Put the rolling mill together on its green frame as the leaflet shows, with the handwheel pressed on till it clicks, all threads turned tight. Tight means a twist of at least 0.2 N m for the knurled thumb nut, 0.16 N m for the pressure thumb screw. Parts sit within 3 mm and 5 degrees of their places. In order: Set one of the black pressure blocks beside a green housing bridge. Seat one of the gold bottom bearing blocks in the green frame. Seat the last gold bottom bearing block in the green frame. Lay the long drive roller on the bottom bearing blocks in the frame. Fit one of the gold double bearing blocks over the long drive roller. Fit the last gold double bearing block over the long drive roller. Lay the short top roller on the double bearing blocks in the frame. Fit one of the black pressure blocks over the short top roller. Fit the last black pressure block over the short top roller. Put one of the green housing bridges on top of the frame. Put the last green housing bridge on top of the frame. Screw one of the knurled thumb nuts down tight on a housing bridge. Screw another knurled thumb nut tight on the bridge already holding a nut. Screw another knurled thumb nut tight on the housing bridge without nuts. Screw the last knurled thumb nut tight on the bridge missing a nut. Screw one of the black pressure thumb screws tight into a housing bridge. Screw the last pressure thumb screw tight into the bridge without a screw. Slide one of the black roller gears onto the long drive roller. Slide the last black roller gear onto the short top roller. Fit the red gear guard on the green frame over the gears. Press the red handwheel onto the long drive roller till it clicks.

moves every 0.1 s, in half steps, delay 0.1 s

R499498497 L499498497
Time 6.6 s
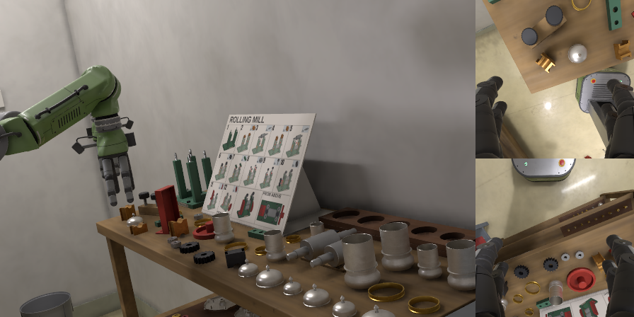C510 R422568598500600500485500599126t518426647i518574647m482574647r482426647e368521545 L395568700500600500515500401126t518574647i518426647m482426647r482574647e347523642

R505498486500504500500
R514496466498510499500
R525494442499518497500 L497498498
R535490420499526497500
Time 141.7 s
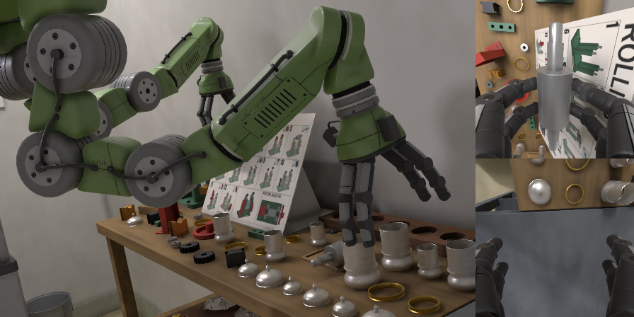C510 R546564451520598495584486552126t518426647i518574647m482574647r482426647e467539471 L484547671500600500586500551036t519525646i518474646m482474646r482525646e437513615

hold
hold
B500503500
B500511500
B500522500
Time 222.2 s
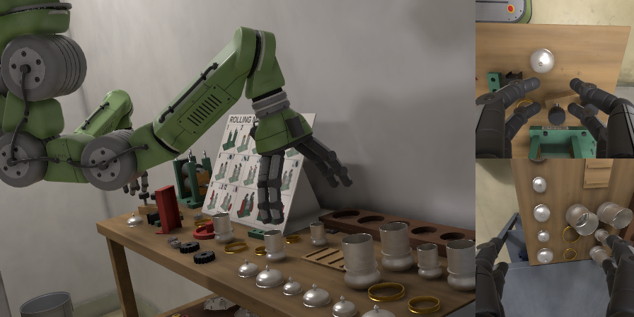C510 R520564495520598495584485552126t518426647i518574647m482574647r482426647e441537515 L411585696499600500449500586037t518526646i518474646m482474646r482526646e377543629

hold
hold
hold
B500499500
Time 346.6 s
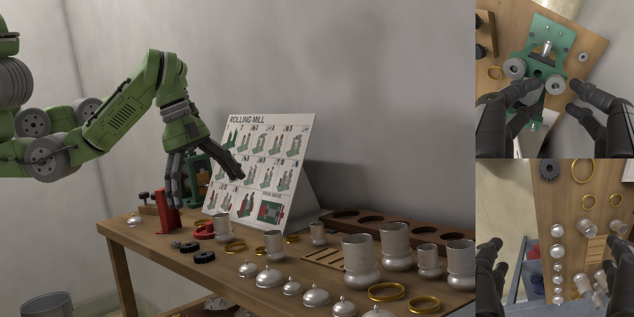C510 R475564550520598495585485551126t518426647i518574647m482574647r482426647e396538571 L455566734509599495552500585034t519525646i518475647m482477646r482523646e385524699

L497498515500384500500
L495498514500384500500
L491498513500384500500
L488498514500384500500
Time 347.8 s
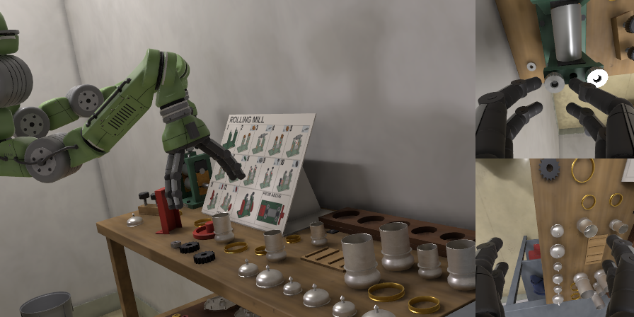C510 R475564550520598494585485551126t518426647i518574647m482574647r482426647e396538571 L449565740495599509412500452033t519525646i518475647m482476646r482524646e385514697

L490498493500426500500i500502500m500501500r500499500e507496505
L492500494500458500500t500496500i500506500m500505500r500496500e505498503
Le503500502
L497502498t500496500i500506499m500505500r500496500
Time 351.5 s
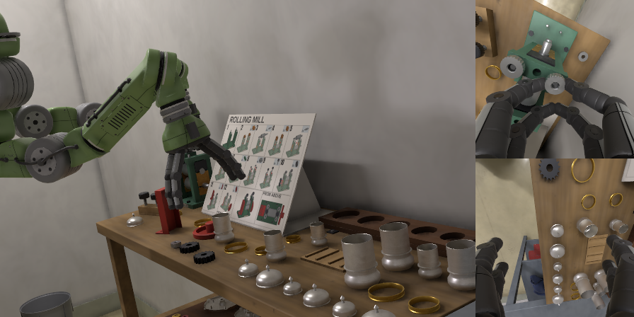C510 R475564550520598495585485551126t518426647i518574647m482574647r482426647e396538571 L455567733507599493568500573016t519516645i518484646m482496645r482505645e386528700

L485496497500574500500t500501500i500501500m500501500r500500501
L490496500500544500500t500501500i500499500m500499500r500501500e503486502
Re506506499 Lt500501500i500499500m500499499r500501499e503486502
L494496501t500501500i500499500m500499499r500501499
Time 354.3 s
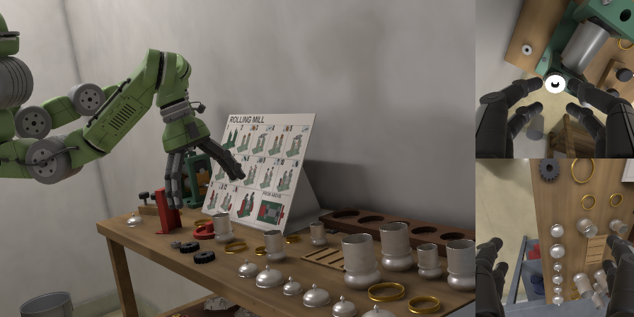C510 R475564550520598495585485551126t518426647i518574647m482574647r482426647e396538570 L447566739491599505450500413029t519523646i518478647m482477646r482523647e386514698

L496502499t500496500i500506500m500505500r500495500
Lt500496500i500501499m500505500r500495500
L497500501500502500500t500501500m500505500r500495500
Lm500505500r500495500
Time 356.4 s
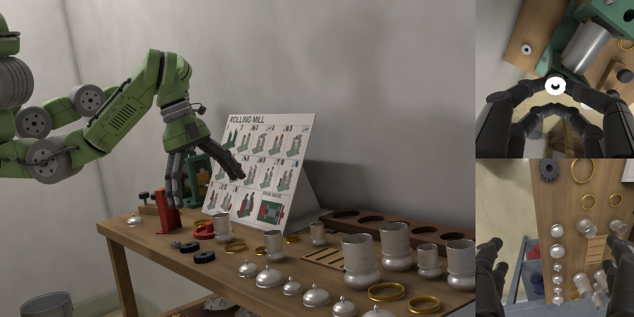C510 R475564550520598494585486551126t518426647i518574647m482574647r482426647e396538570 L447567739491599505449500414016t518517645i518484646m482496645r482504645e386514698

L497494501500510500500
L499494502500532500500
L502494504498558499500
L505494506498582499500
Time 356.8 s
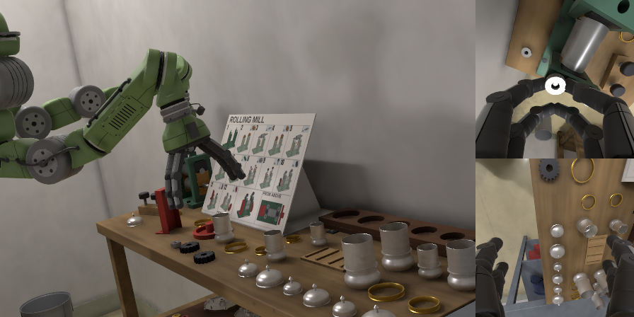C510 R475564550520598494585486551126t518426647i518574647m482574647r482426647e396538570 L448567739491599507436500423016t518517645i518484646m482496645r482504645e386515698

L507494505499598497500
L508494503501604498500
L509494501500606500500
L510494500500606500500
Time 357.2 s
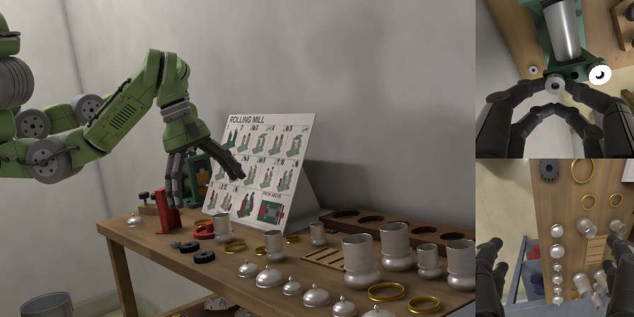C510 R475564550520598494585486551126t518426647i518574647m482574647r482426647e396538570 L451567741498599511401500484016t518516645i518484646m482496645r482504645e385521697

L509494497500606500500
L507494493500606500500
L507494490499606502500
L505494489499604502500
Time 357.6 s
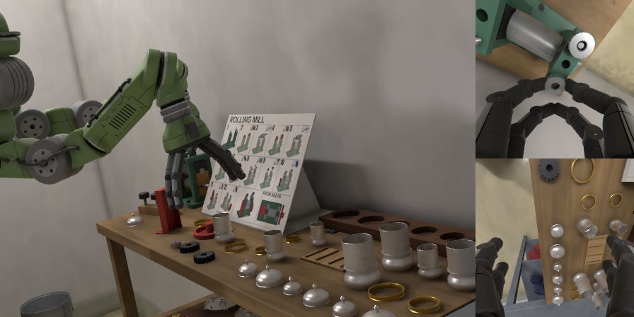C510 R475564550520598494585486551126t518426647i518574647m482574647r482426647e396538570 L454567740506599509419500559016t518516645i518484646m482496645r482504645e385526698

L502494487498604499500
L499494487498606499500
L497494486499606502500
L495494487501606503500
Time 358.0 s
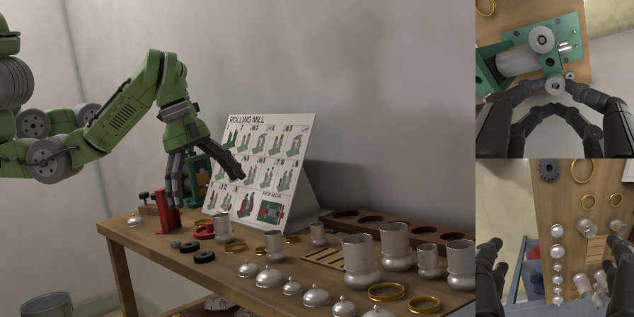C510 R475564550520598495585486551126t518426647i518574647m482574647r482426647e396538570 L456567737511599502485500599016t518516645i518484646m482496645r482504645e385528699

L492494487500606500500
L489494488500606500500
L486494488500604500500
L484494492500604500500
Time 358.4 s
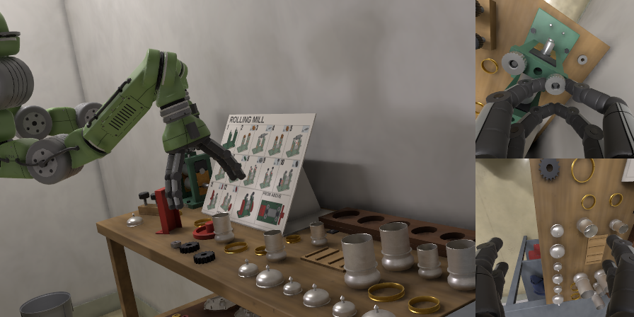C510 R475564550520598495585485551126t518426647i518574647m482574647r482426647e396538570 L455567733508599494559500581016t518517645i518484646m482496645r482504645e386528700

L485494494500598500500t501479491i499531484m500528482r500472482
L485494497500580500500t500496499i500506498m500506498r500494498
L488494499500558500500t500501500i500499500m500499500r500501500
L492494502502530501500t499501500
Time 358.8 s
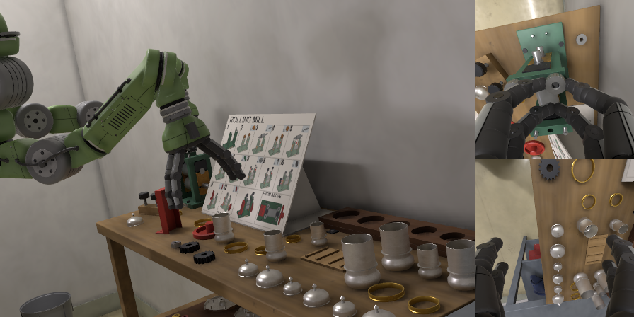C510 R475564550520598495585485551126t518426647i518574647m482574647r482426647e396538570 L452567732503599490596500528019t518518646i518483646m482494646r482506646e386527701

L494494501t500501499i500499499m500499499r500501499
L496496499t500502499i500499499m500499499r500501499
L497496498500488500500t500508500i500494500m500490500r500510500
L501496498500466500500t500508501i500493500m500485501r500515501
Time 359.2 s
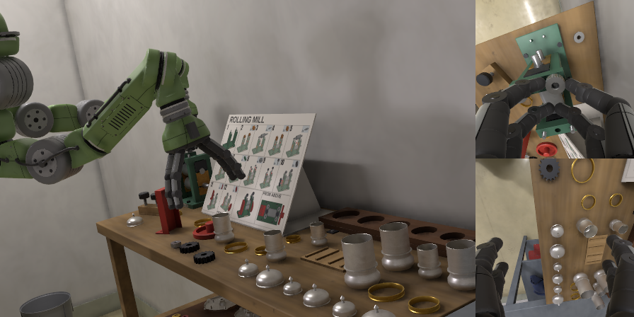C510 R475564550520598495585485551126t518426647i518574647m482574647r482426647e396538571 L452566732502600490598500521024t518520645i518480646m482492645r482508645e387526701

L503496502500442500500t500505501i500496500m500486501r500514501
L507496505498418499500t500500501i500499500m500491501r500509501
L507498507498402499500t500498501
L506500509500396500500t500497500
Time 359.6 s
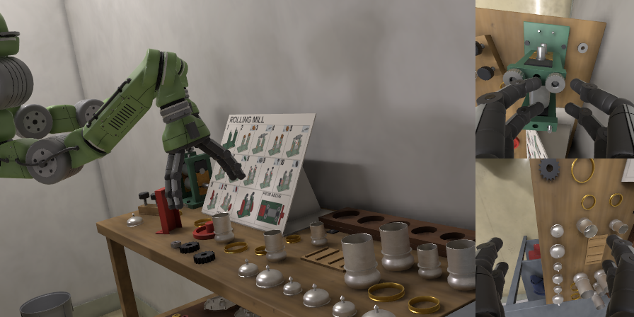C510 R475564550520598495585485551126t518426647i518574647m482574647r482426647e396538571 L454565733507599492576500565035t518526646i518475646m482477646r482523646e386526700

L504498512500394500500
L501498513500394500500
L498498513500394500500
L497500512500394500500
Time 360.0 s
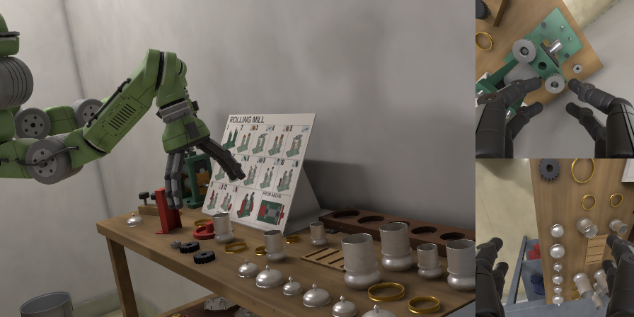C510 R475564550520598495585485551126t518426647i518574647m482574647r482426647e396538570 L455565736510599499508500600032t518524646i518476646m482477646r482524647e385525699

L494498513500394500500
L491498513502396501500
L488498511502396501500
L487498508501394498500
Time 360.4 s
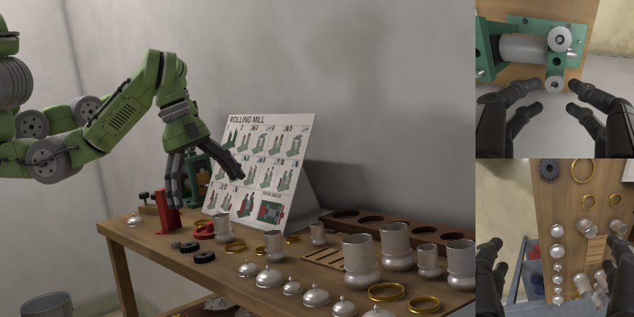C510 R475564550520598495585485551126t518426647i518574647m482574647r482426647e396538570 L454565739507600507435500576032t518524646i518476646m482477646r482524647e384523698

L486498507501394498500
L482498505500394500500
L482498502500394500500
L484498499500394500500e506478502
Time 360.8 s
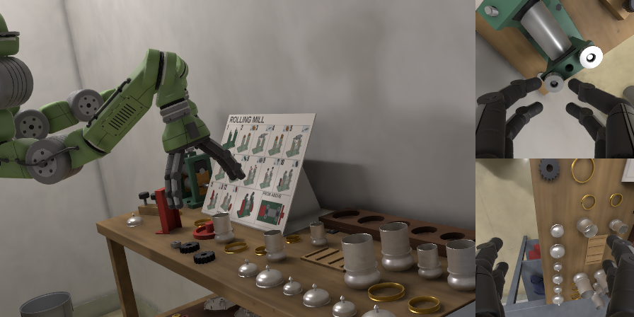C510 R475564550520598495585485551126t518426647i518574647m482574647r482426647e396538570 L451565741500599510400500507032t518524646i518476646m482477646r482524647e384518697

L483498496500396500500e508486503
L486498493500396500500e508490503
L487500491500402500500e508492506
L488500492500420500500e507496505
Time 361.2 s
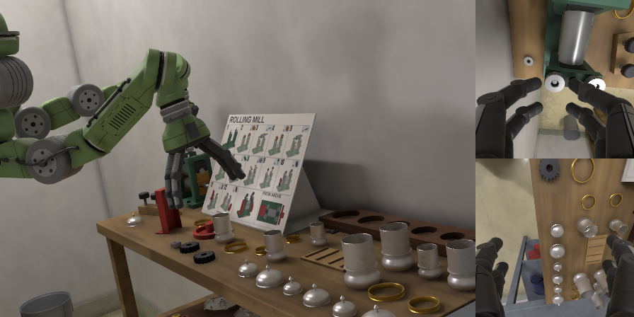C510 R475564550520598495585485551126t518426647i518574647m482574647r482426647e396538570 L448566739493599508424500435032t518524646i518476646m482477646r482524647e385514697

L492498494500444500500t500497500i500503500m500504500r500496500e505498503
L493500495500472500500t500496500i500504500r500495500
L496500499t500496500m500504500r500495500
L497502501t500496500i500504500m500504500r500495500
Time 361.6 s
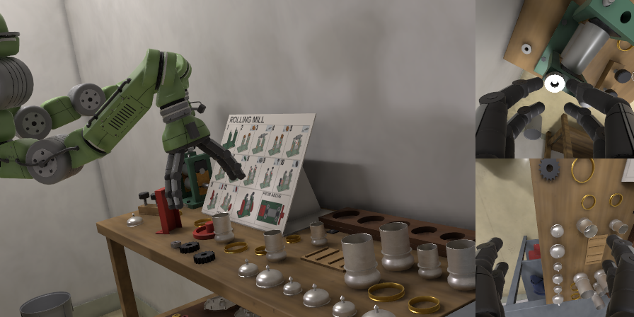C510 R475564550520598495585485551126t518426647i518574647m482574647r482426647e396539570 L447566738491599505451500413027t518521646i518478646m482480646r482520647e386514698

Lt500496500i500504500m500504500r500495500
Lt500496500m500504500r500495500
L496500499500502500500t500501500i500504500m500504500r500495500
Li500499500m500504500r500495500
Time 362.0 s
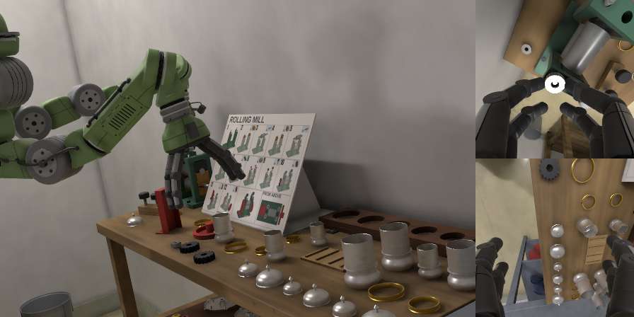C510 R475564550520598495585485551126t518426647i518574647m482574647r482426647e396538570 L447566738491599505450500413021t518518647i518481646m482484646r482514647e386514698

L497500501m500504500r500495500
L497500501500502500500m500505500r500495500
Lm500505500r500495500
Lm500505500r500495500
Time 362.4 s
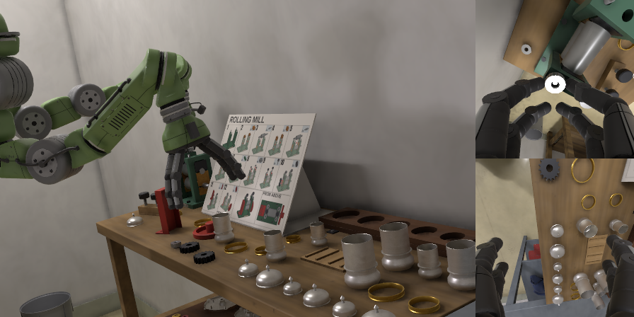C510 R475564550520598495585485551126t518426647i518574647m482574647r482426647e396538570 L447566739491599505449500414023t518520646i518480646m482489646r482509647e386514698

Lm500505500r500496500
Lm500505500
Lt501489496i500516494m500515492r500484491
Lt500499500i500501500m500502499r500498499
Lt500497499i500504499m500507497r500493497
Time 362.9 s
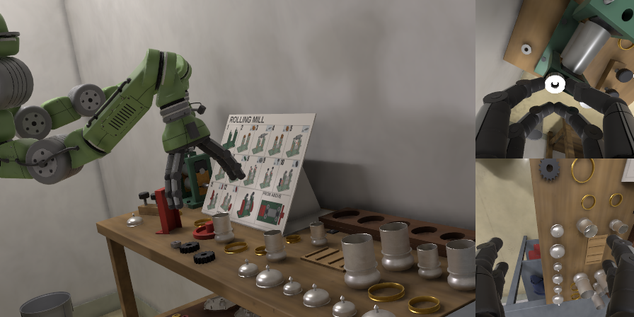C510 R475564550520598495585485551126t518426647i518574647m482574647r482426647e396538570 L447566739491599505449500414020t518518646i518482646m482493646r482505646e386514698

Lt500484493i500523490m500526486r500474485
Lt500471485i500540476m500541470r500459469
Lt500467480i500545469m500545461r500455460
L497500498
Lm500545462r500455461
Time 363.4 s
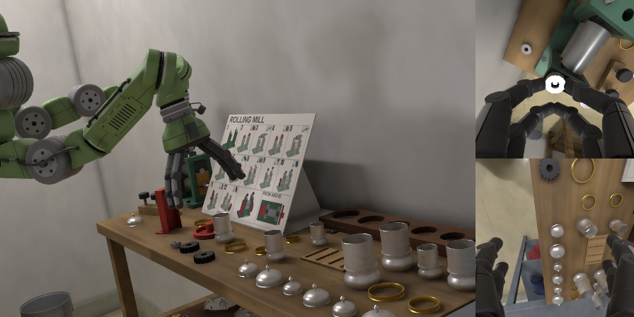C510 R475564550520598495585485551126t518426647i518574647m482574647r482426647e396538570 L447566739491599505449500414017t518516645i518484645m482495646r482504646e386514698

Lt500468481
L497498501
L497498501500502500500
L499498502500520500500
L502498504500544500500
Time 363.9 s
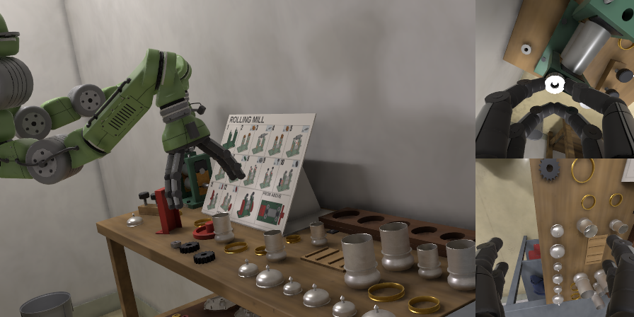C510 R475564550520598495585485551126t518426647i518574647m482574647r482426647e396538570 L447567739491599505449500414016t518516645i518484645m482495646r482504646e386515698

L505498506498572499500
L509498508498594499500
L511498505500604500500
L512498503501608498500
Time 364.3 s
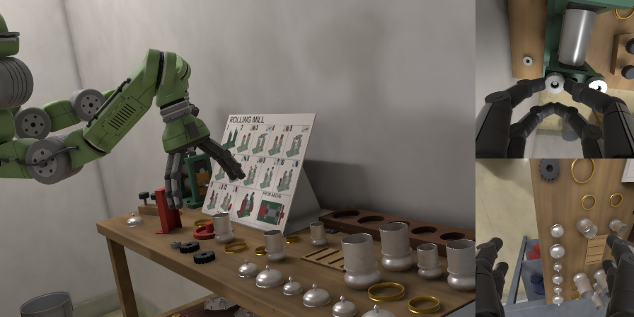C510 R475564550520598494585485551126t518426647i518574647m482574647r482426647e396538571 L449567740494599508414500449016t518516645i518484645m482495646r482504646e386519698

L513498499500608500500
L512498496500608500500
L510498492500608500500
L508498491500608500500
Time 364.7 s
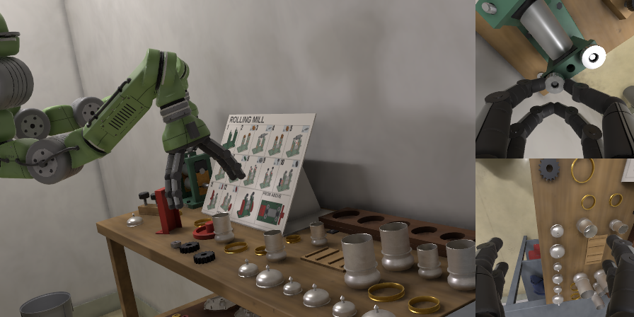C510 R475564550520598494585486551126t518426647i518574647m482574647r482426647e396538570 L452567741503599510403500526016t518516645i518484645m482495646r482504646e385524698

L506498487500608500500
L505498486500608500500
L500498486499608502500
L498498484499608502500
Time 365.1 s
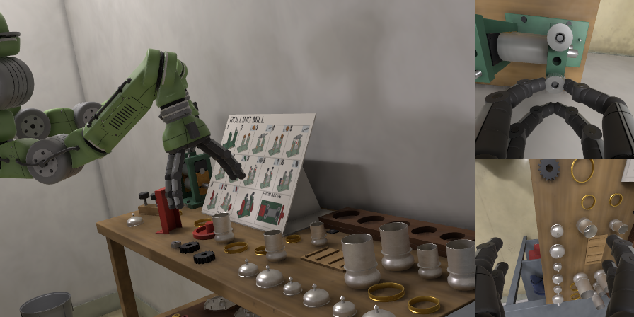C510 R475564550520598494585486551126t518426647i518574647m482574647r482426647e396538570 L455567739509599505452500588016t518516645i518484645m482495646r482504646e385527698

L496498485500608500500
L491498484500606500500
L487498487500606500500
L486498488500608500500
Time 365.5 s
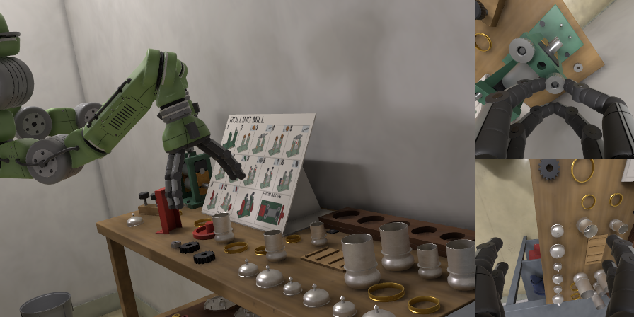C510 R475564550520598495585485551126t518426647i518574647m482574647r482426647e396538570 L456567735510599497529500596016t518516645i518484645m482495646r482504646e386528699

L483498489500608500500
L481498492500606500500t500473485i500540475m500540469r500460468
L483498496500590500500t500488495i500519492m500519490r500481490
L486498500502570501500t500501500i500500501m500500501r500500501
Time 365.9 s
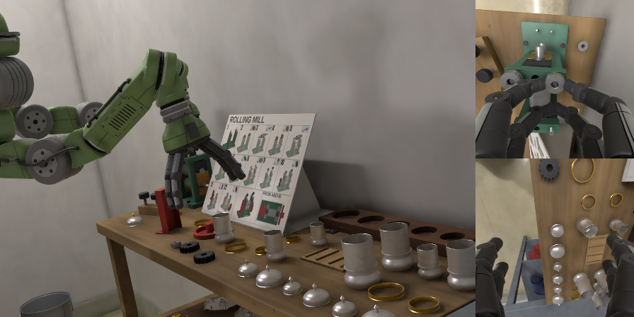C510 R475564550520598495585485551126t518426647i518574647m482574647r482426647e396538570 L453567732505599491589499546016t518516645i518484645m482495646r482504646e386527700

L490496500502542501500i500499500m500499500r500501500
L492496502499518502500t500501500i500499500m500499499r500501499
Lt500501500i500499500m500499499r500501499
L497496501500498500500t500503499i500496499m500496499r500504499
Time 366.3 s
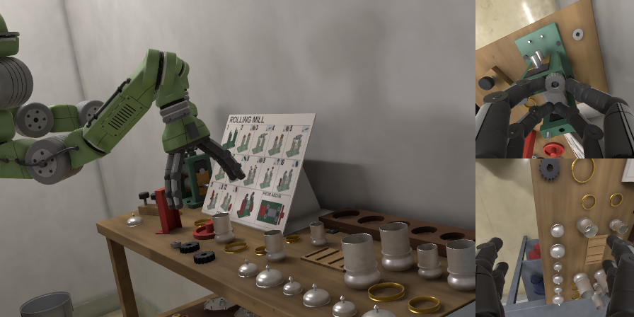C510 R475564550520598495585485551126t518426647i518574647m482574647r482426647e396538570 L452566732501599490599500512022t518519646i518481646m482493647r482507647e387526701

L500494500500478500500t500509500i500491500m500487500r500513500
L503494499500454500500m500485500r500516500
L503496502500428500500t501504501i500496500
L507498505501406498500t501499501i500501500
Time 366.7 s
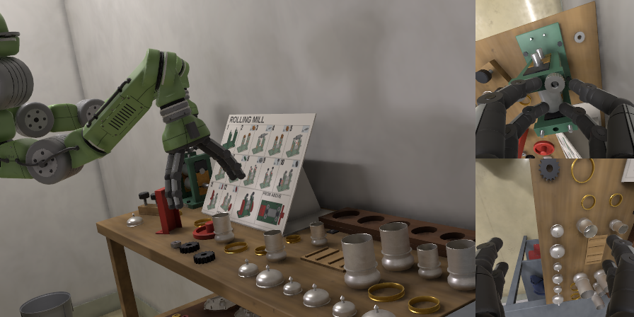C510 R475564550520598495585485551126t518426647i518574647m482574647r482426647e396538570 L452566732503599490596500528036t518526646i518475646m482483646r482517646e387526701

L508498510501394498500t500497501i500503501r500503500
L507498512500392500500
L504498512500392500500m500499500
L501500513500392500500t500499500
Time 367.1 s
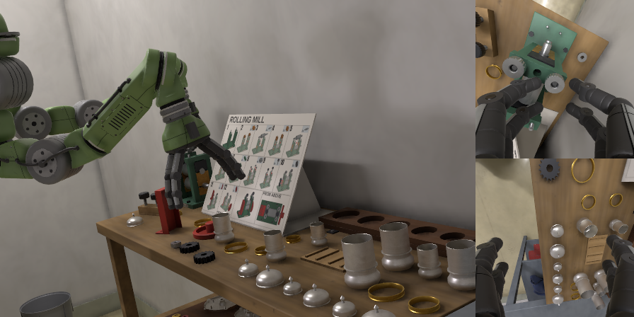C510 R475564550520598495585485551126t518426647i518574647m482574647r482426647e396538570 L455566734509599495551500586033t518525647i518476647m482477646r482524646e385526700

L498498513500392500500
L495498514500392500500
L494498513500392500500
L489500512500392500500
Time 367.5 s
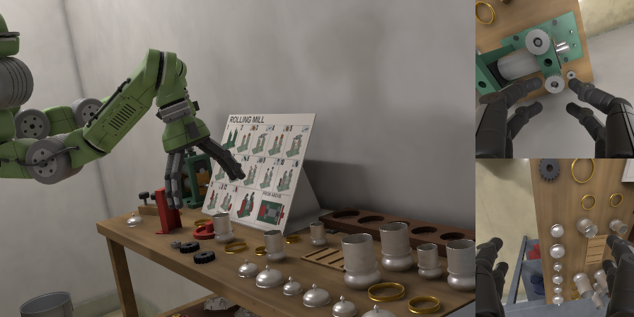C510 R475564550520598495585485551126t518426647i518574647m482574647r482426647e396538570 L455566738510599503473500596032t518524647i518476647m482476646r482524646e385524699

L486498510500394500500
L484498509500392500500
L484498506503392499500
L483498503502392501500
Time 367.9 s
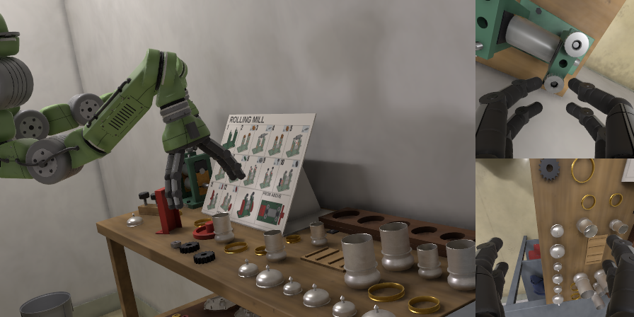C510 R475564550520598495585485551126t518426647i518574647m482574647r482426647e396538570 L453566740505600508412500547032t518524647i518476647m482476646r482524646e384520697

L483498500500392500500
L484498499501392498500e506478502
L485498494500394500500e506490502
L484498492500394500500e508492506
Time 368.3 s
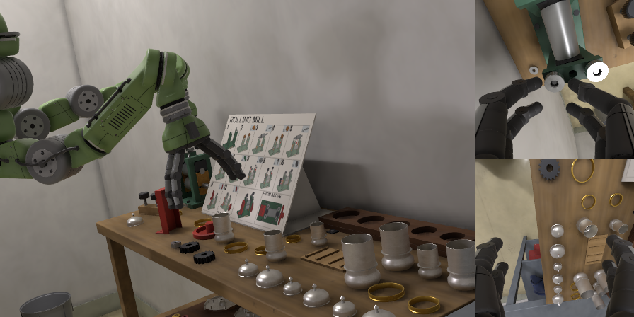C510 R475564550520598495585485551126t518426647i518574647m482574647r482426647e396539570 L450566740497599510405500469032t518524647i518476647m482476646r482524646e385515697

L487498491500408500500e505496503
L490500493500428500500t500498500i500502500m500501500r500499500e503494502
L493500495500458500500t500495500i500506500m500504500r500495500e503494502
Lt500495500
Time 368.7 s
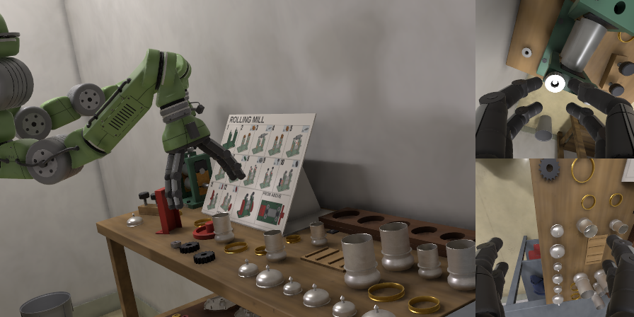C510 R475564550520598495585485551126t518426647i518574647m482574647r482426647e396539570 L448566739491599506445500416031t518524647i518477647m482476646r482524646e386513698

L496502499t500495500i500506500m500504501r500495500
L497502501t500495500i500506500m500504501r500495500
L497502501500502500500t500499500i500501500m500505500r500495500
Lm500506499r500495500
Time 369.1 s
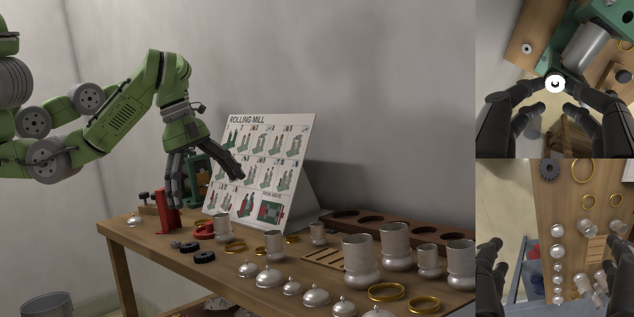C510 R475564550520598495585485551126t518426647i518574647m482574647r482426647e396538570 L447566739491599505451500413020t518518647i518482647m482481647r482518647e386513698

Lt500500499m500506499r500495500
L497500501500502500500i500501499m500505500r500495500
Lm500504500r500495500
Lm500504500r500495500
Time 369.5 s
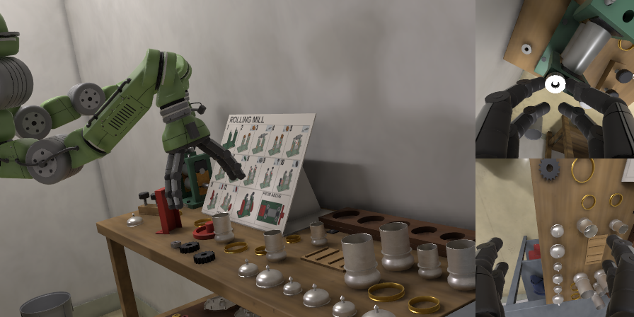C510 R475564550520598495585485551126t518426647i518574647m482574647r482426647e396538570 L447566739491599505450500414021t518519647i518482647m482487646r482512647e386513698

Lm500505500r500495500
L496500499r500495500
Lm500505500
Lt500496499i500507498m500505498r500494498
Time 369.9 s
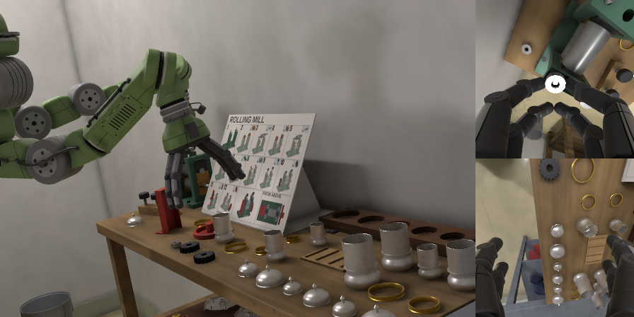C510 R475564550520598495585485551126t518426647i518574647m482574647r482426647e396538570 L447566739491599505450500414022t518519646i518482647m482492647r482507647e386514698

L498498499500502500500t500482493i500526488m500524486r500476485
Lt500470484i500542474m500538470r500461469
Lt500466480i500547467m500543463r500457462
Lm500542465
Lt500467480m500542465
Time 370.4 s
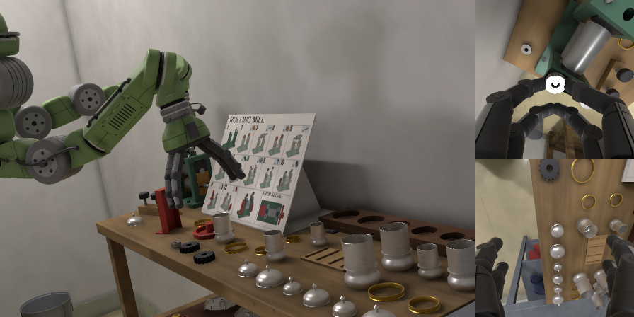C510 R475564550520598495585485551126t518426647i518574647m482574647r482426647e396538571 L447567739490599505449500414016t518516646i518484646m482495645r482504645e386514698

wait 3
L500496500498524499500
L502496504498550499500
L505496506501576498500
L508496506501594498500
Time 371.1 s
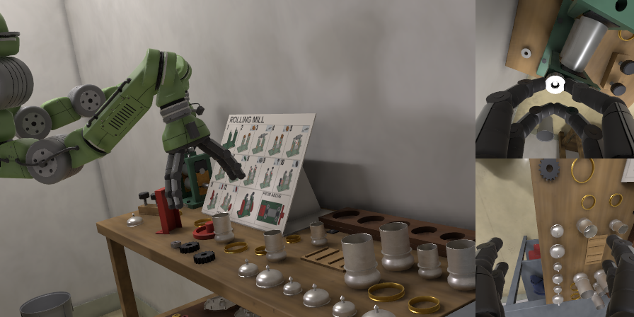C510 R475564550520598494585486551126t518426647i518574647m482574647r482426647e396538570 L448567739492599506435499424016t518516645i518484646m482495645r482504645e386515698

L512496503500602500500
L512496501500604500500
L511496498498604499500
L512496496498604499500
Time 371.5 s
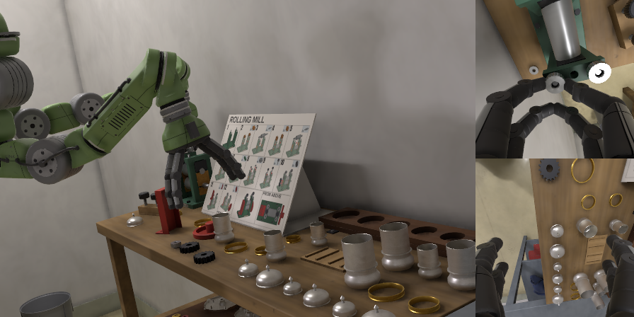C510 R475564550520598494585486551126t518426647i518574647m482574647r482426647e396538570 L451567741499599511401500487016t518516645i518484646m482495645r482504645e385521697

L510496492500604500500
L508496491500604500500
L508496488500604500500
L505494486500604500500
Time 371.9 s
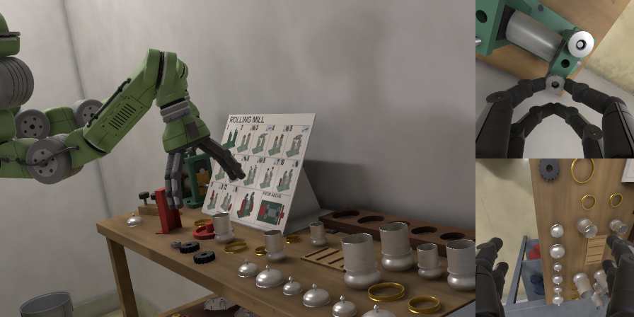C510 R475564550520598494585486551126t518426647i518574647m482574647r482426647e396538570 L454567740506599508420500561016t518516645i518484646m482495645r482504645e385526698

L502496487500604500500
L500496486499604502500
L496494485499604502500
L493494486500602500500
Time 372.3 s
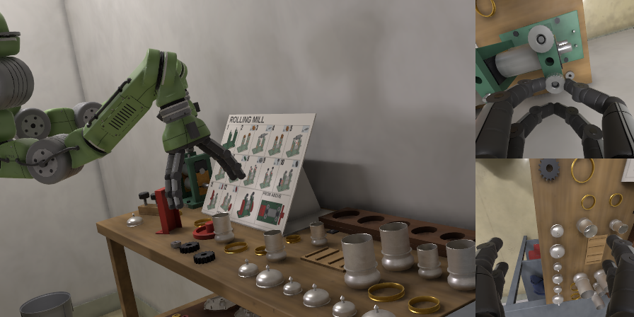C510 R475564550520598495585485551126t518426647i518574647m482574647r482426647e396538570 L456567737510599502485500599016t518516645i518484646m482495645r482504645e385527699

L492494487500586500500
L491494492500564500500
L492494497500536500500
L493496500500514500500
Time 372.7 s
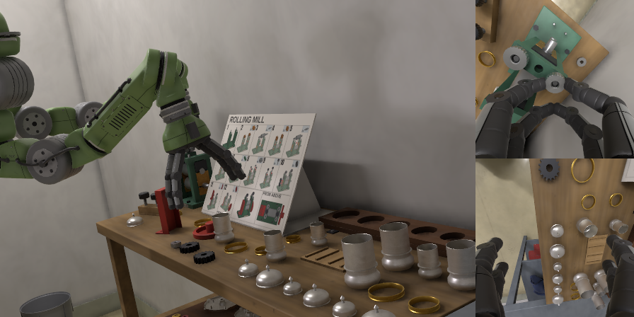C510 R475564550520598495585486551126t518426647i518574647m482574647r482426647e396538570 L456567734509599495546500589016t519516645i518484646m482495645r482504645e386527700

hold
L494496501
Lt499474487i500538478m500534476r500465475
L494496501502502501500t500491497i500515495m500513494r500487494
Lt500501500i500500501m500500501r500501500
